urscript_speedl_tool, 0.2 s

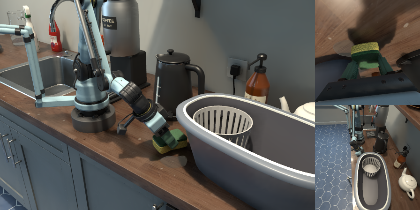R 27 530 812, 48 84 25, -45 0 90, 54. Camera 572, -1 45 89, 100 1 0

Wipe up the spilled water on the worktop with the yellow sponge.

speedl(in_tool([0.006, -0.070, -0.005, 0.69, -0.03, 1.03]), a=5)
rq_move(111)
